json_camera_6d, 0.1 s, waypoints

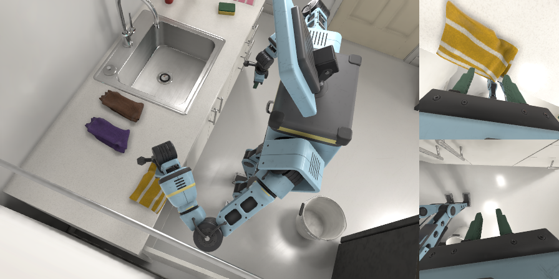R 260 -317 1724, -9 43 90, 14 -89 44, 30. L -180 129 1227, -13 40 91, 17 -89 41, 63. Base. Camera 2173, 7 -43 -90
{"right": {"position": [0.260, -0.317, 1.724], "rotation": [-0.986, -0.166, -0.025, 0.139, -0.889, 0.435], "gripper": 0.030}, "left": {"position": [-0.180, 0.129, 1.227], "rotation": [-0.978, -0.204, -0.048, 0.167, -0.895, 0.414], "gripper": 0.063}, "base": [0.000, 0.000, 0.000]}

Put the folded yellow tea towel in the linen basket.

{"right": {"position": [0.259, -0.317, 1.723], "rotation": [-0.985, -0.171, -0.037, 0.139, -0.891, 0.433], "gripper": 0.030}, "left": {"position": [-0.201, 0.133, 1.248], "rotation": [-0.930, -0.365, 0.040, 0.347, -0.838, 0.421], "gripper": 0.063}, "base": [0.000, 0.000, 0.000]}
